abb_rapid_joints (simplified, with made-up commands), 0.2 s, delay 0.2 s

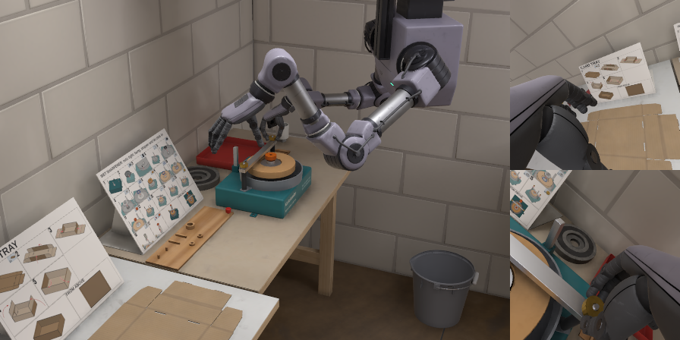R joints -20 33 122 7 -68 43, 385 -417 184, 1 1 -100, 92 -39 0, 22, tips 14 28 124, 22 65 125, 5 66 125, -12 43 56, -28 40 51. L joints 54 27 97 28 -112 3, 592 425 527, 0 0 -100, -100 0 0, 96, tips 15 12 123, 26 -105 124, 5 -106 125, -16 -106 122, -40 -102 103. Torso joints 663. Base. Camera 725 1995 1202, -10 -90 -43, -99 12 -1
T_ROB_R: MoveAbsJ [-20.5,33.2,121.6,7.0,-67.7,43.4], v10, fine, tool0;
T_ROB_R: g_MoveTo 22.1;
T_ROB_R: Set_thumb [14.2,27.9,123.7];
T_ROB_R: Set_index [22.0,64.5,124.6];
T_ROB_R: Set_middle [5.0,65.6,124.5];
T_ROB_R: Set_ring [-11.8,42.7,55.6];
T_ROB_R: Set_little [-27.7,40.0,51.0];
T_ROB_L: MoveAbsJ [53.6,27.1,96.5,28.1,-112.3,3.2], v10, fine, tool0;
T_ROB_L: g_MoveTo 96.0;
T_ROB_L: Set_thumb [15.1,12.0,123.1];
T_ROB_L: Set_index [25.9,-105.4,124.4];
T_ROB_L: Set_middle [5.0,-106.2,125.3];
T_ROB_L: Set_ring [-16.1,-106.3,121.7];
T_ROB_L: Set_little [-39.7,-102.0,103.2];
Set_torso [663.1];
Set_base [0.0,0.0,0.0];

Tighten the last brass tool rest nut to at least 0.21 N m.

T_ROB_R: MoveAbsJ [-3.6,10.7,110.1,-25.3,-96.7,71.9], v800, fine, tool0;
T_ROB_R: g_MoveTo 6.8;
T_ROB_R: Set_thumb [17.6,53.8,114.7];
T_ROB_R: Set_index [21.0,52.1,120.8];
T_ROB_R: Set_middle [5.0,52.2,119.4];
T_ROB_R: Set_ring [-11.5,42.1,56.2];
T_ROB_R: Set_little [-27.3,39.5,51.4];
T_ROB_L: MoveAbsJ [53.6,27.0,96.5,28.1,-112.3,3.2], v10, fine, tool0;
T_ROB_L: Set_thumb [15.0,12.0,123.1];
Set_base [0.1,0.0,0.0];
